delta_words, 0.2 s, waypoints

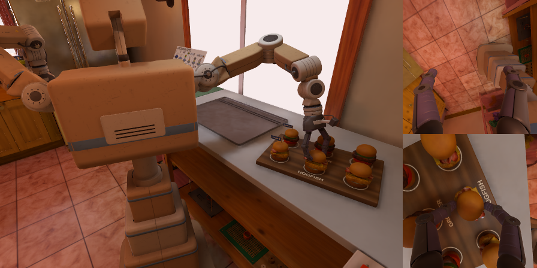R 394 486 684, 14 94 -31, -91 0 -42, 51, tips 0 -34 146, 0 34 146. L -705 362 994, 0 100 0, 97 0 26, 126, tips 0 75 146, 0 -74 147. Base. Camera 572, -3 49 87, 100 5 0

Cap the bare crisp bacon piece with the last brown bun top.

R down 2 close 15t500504499i500495500 L right 0
